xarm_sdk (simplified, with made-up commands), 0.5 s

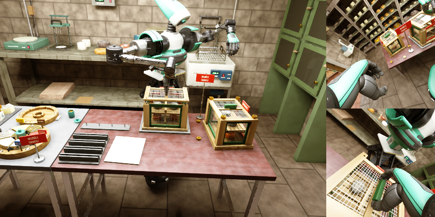R 281 -295 233, 1 1 -100, -73 69 0, 65, tips 16 7 124, 22 87 126, 3 88 126, -10 40 59, -21 40 53. L 323 306 384, 0 0 -100, -79 61 0, 32, tips 15 -24 124, 21 -70 125, 4 -70 125, -13 -71 122, -28 -73 109. Base. Camera 1138 -1185 766, -62 63 -47, 70 71 3
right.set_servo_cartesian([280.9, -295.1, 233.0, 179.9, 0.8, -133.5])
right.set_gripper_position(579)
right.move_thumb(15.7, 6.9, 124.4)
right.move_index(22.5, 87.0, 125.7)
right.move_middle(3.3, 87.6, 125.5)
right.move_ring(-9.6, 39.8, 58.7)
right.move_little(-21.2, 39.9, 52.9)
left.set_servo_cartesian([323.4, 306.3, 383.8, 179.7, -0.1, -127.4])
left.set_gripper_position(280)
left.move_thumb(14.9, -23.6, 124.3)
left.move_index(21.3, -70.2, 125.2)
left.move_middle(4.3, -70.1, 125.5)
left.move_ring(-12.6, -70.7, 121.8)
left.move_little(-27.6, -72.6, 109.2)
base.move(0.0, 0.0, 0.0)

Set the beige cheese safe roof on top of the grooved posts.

right.set_servo_cartesian([280.8, -294.9, 225.0, 179.8, 0.3, -134.0])
right.set_gripper_position(450)
right.move_thumb(16.4, 18.2, 124.0)
right.move_index(21.9, 79.9, 125.7)
right.move_middle(4.2, 85.1, 125.2)
right.move_ring(-9.7, 39.9, 58.4)
right.move_little(-20.7, 39.9, 52.9)
left.set_servo_cartesian([323.3, 306.5, 383.7, 179.7, -0.1, -127.4])
left.move_thumb(14.8, -23.7, 124.3)
left.move_index(21.3, -71.0, 125.0)
left.move_middle(4.3, -70.2, 125.5)
left.move_ring(-12.6, -70.5, 121.7)
left.move_little(-27.8, -72.0, 109.2)
base.move(0.1, 0.0, 0.0)
